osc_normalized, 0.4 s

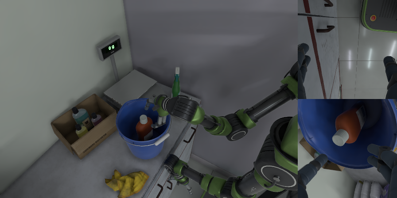R 572 207 1333, 48 13 -87, -83 38 -40, 71, tips 0 -44 145, 12 43 147, -12 43 147. L 363 222 803, 0 0 -100, -100 0 0, 126, tips 0 75 145, 12 -74 147, -12 -74 147. Camera 208 623 2064, 45 -50 -74, -79 -62 -5

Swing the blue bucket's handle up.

[-0.333, 0.088, -0.052, -0.339, -0.186, 0.042, -0.12, 0.000, 0.000, 0.000, 0.000, 0.000, 0.000, 0.000, 0.000, 0.000, 0.000, 0.000, 0.000, 0.000, 0.000, 0.000, -1.00, 0.000, 0.000, 0.000, 0.000, 0.000, 0.000, 0.000, 0.000, 0.000]
